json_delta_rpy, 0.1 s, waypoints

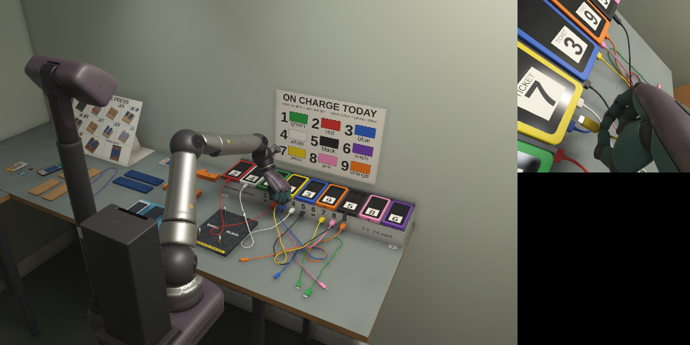R 611 -23 888, -13 6 -99, -12 -99 -5, 0, tips 17 39 107, 19 52 109, 7 44 64, -10 43 57, -22 42 51. Base. Camera -618 -636 1802, 76 43 -49, 49 -87 0

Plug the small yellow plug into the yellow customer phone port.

{"arm": {"position": {"x": 6.5, "y": -0.4, "z": 2.4}, "rotation": {"roll": -1.5, "pitch": 0.2, "yaw": 1.5}, "thumb": {"thumb_x": 5.0, "thumb_y": 23.9, "thumb_z": -18.0}, "index": {"index_x": 5.1, "index_y": -21.0, "index_z": -18.0}, "middle": {"middle_x": 0.0, "middle_y": 0.0, "middle_z": -0.1}, "ring": {"ring_x": 0.6, "ring_y": 0.2, "ring_z": 0.4}, "little": {"little_x": 0.5, "little_y": -0.3, "little_z": 0.2}}, "base": {"forward": 0.0, "left": -0.1, "turn_left": 0.0}}
